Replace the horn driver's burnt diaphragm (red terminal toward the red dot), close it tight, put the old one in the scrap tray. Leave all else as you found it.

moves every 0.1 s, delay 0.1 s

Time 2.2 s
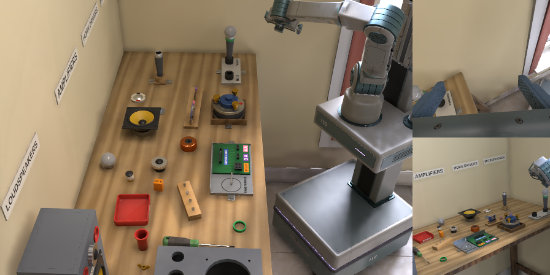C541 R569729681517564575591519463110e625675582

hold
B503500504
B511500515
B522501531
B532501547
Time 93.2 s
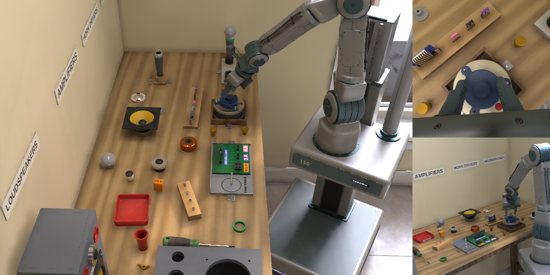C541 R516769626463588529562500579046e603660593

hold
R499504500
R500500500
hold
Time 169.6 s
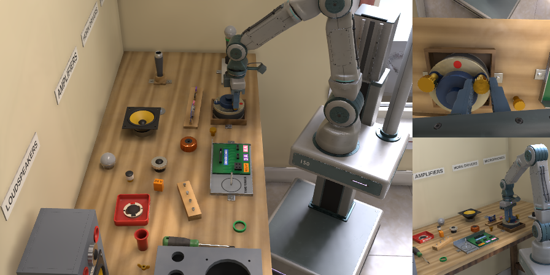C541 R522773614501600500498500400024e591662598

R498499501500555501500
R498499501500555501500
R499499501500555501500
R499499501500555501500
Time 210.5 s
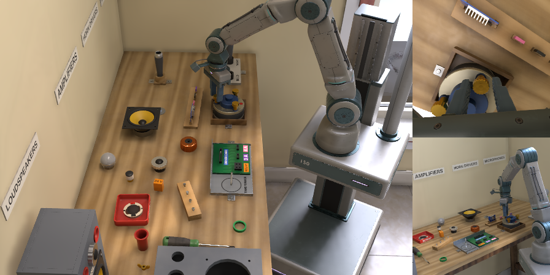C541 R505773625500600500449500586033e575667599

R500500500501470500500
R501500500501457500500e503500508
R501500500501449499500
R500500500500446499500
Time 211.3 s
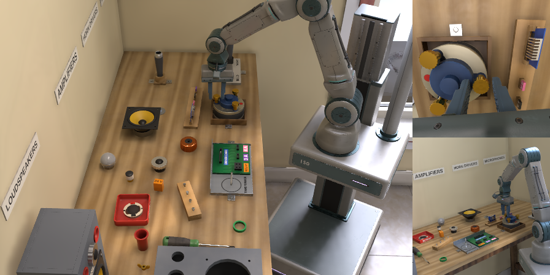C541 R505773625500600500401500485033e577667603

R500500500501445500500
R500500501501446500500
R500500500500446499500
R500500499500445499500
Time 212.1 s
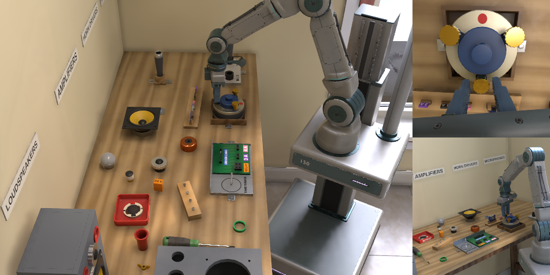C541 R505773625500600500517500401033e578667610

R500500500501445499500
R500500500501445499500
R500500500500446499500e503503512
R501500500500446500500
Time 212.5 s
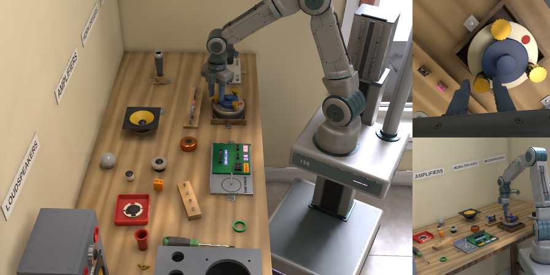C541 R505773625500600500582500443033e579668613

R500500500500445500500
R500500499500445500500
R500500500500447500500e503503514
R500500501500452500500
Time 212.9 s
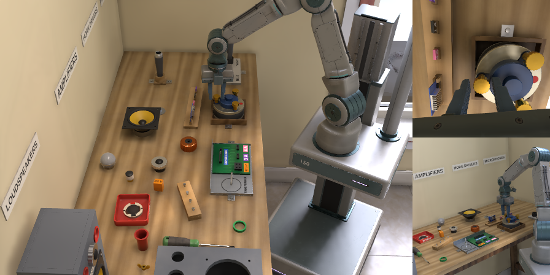C541 R505773625500600500598500519033e581669618

R500500501501461500500
R500501499501477500500
hold
R500500500500499500500
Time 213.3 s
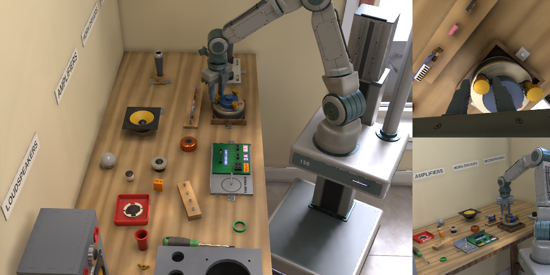C541 R505773625500600500573500568033e581670622

hold
R500499500500500500467
hold
R500500500
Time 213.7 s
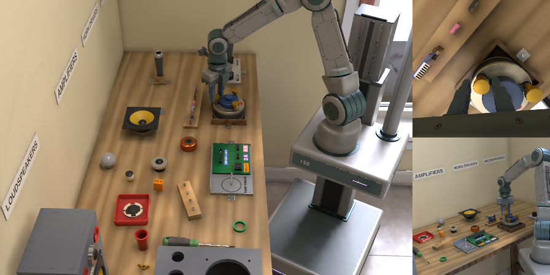C541 R505773625500600500573500569024e581670622

hold
R500500500500503500500
R500500500500515500500
R500500500499529500500
R500500500499541500500
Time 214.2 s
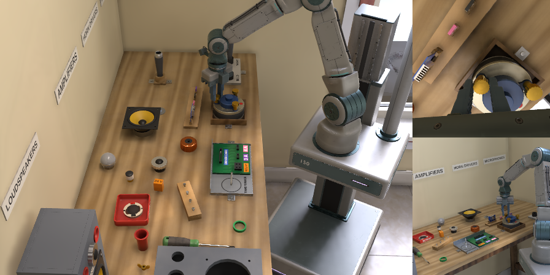C541 R505773625500600500578500562024e581670621

R500500500500549501500
R500500500500552501500e499498490
R500500500499553501500
R500500500499553501500
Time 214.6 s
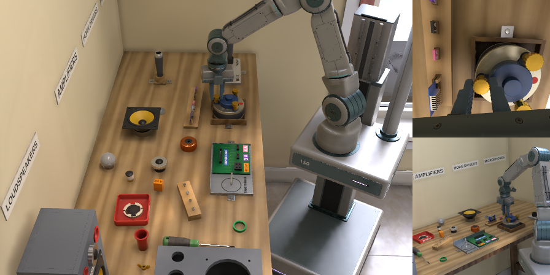C541 R505773625500600501600500501024e580669617

R500500500500553501500
R499500500500552501500
R499500500500553501500
R499499500500553501500
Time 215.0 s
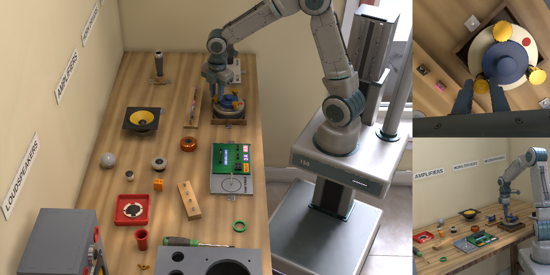C541 R506773625500600500572500431024e579668612

R499499500500553501500e499498494
R499499500500553501500
R499499500500553501500
R499499500500553501500
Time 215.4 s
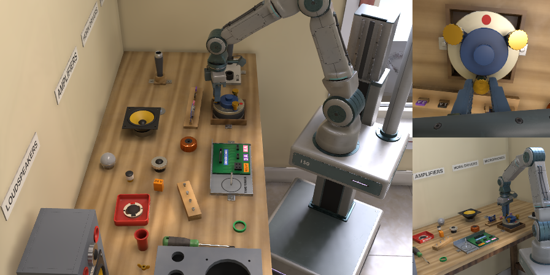C541 R506773625501600500503500400024e578667609

R499499500500553501500
R499499500500552501500
R499499500500553501500
R499499500500553502500e500499495
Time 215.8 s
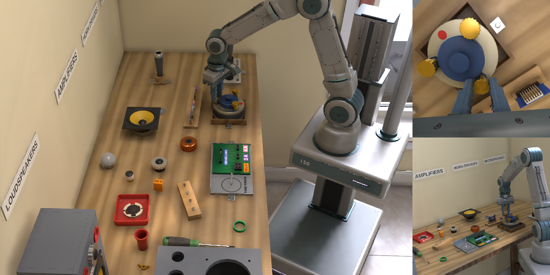C541 R506773625501600500433501426024e577667605

R499499500500553502500
R499499500499553501500
R499499500499553501500
R500499500500553501500
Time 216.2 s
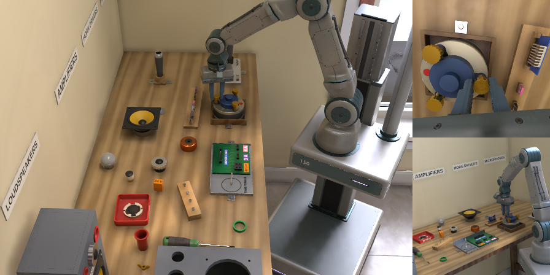C541 R506773625501600500400501494024e576667603

R500499500500551501500
R500499500500546501500
R500499500500538501500e501500498
R500499500500523501500
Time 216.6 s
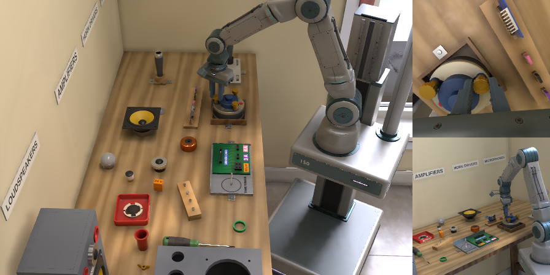C541 R505773625500600500421500561024e575667600

hold
hold
hold
hold
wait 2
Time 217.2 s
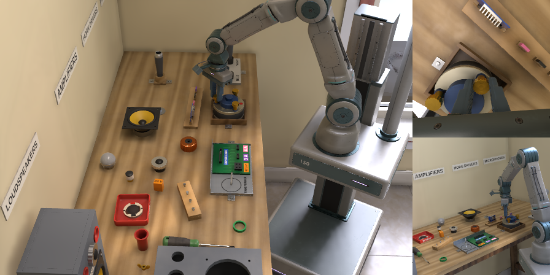C541 R505773625500600500434500575023e576667600

hold
R500498501500506500500
R500498501500511500500
R500498501500513500500
R500498500500512500500
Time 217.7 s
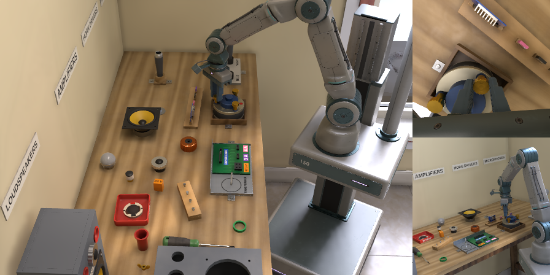C541 R505773625500600500441500581023e575667600

R500498500500508500500
hold
hold
R500499500500502501512
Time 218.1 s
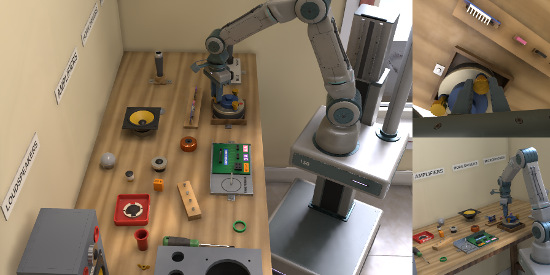C541 R505773625500600500447500585023e575667599

hold
hold
hold
R500499500
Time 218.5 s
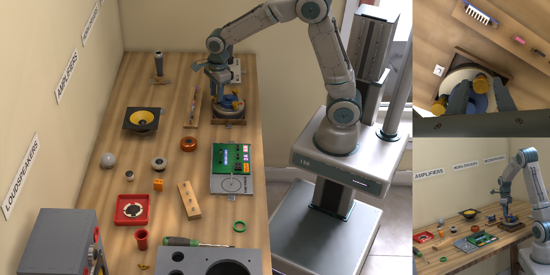C541 R505773625499600500448500586035e575667599

R501494500
R502488500501500500500
R507479499502500504500
R514472498503500509500
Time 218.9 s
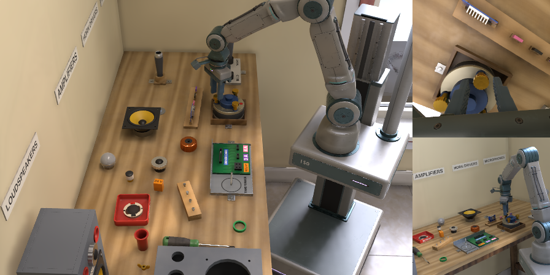C541 R506770625499600501449499586035e577666599

R523470496505500514500
R527471495506500517500
R528473495506500517500
R526475497506500515500
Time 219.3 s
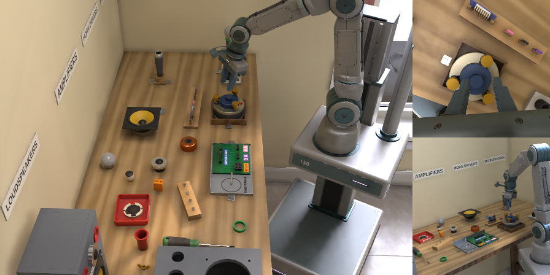C541 R515757623478597508451482585035e599660594

R519482498504500511500
R512489498502500507500
R505495499501500504500
hold
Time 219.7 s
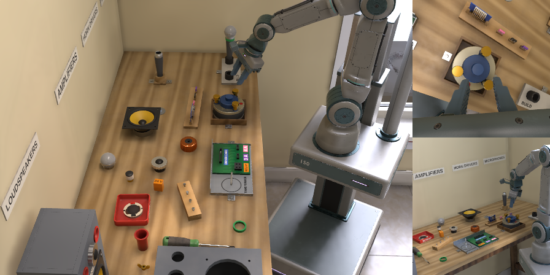C541 R523751622464592513454470584035e619660591

hold
hold
hold
hold
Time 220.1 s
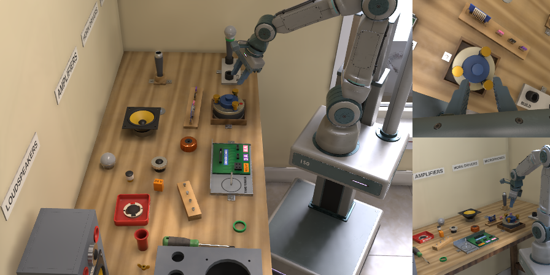C541 R523750622463592513454470584035e621660590

hold
hold
hold
hold
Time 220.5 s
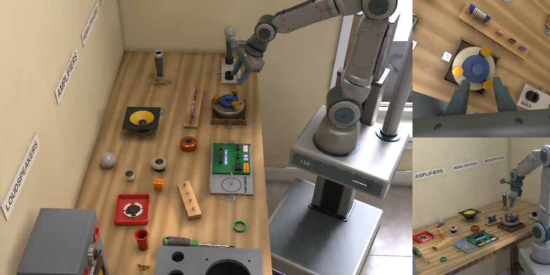C541 R523750622463592513454470584035e621660590

hold
hold
hold
hold
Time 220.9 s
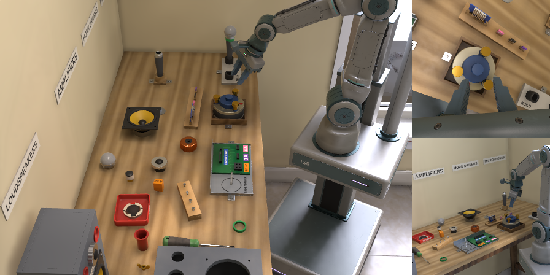C541 R523750622463592513454470584035e621660590

done
